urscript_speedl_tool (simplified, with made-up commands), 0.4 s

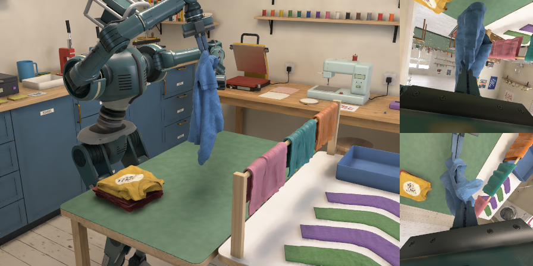R 20 221 1496, 29 95 -10, 94 -27 20, 4. L 34 396 1592, -19 31 -93, 98 0 -20, 2. Base. Camera 1534, 0 33 94, 100 0 0

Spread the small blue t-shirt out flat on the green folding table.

right: speedl(in_tool([-0.003, -0.004, 0.003, -0.02, -0.03, 0.33]), a=5)
right: rq_move(254)
left: speedl(in_tool([-0.030, 0.037, -0.067, -0.06, 0.30, -0.02]), a=5)
left: rq_move(254)
set_base([0.000, 0.000, 0.000])
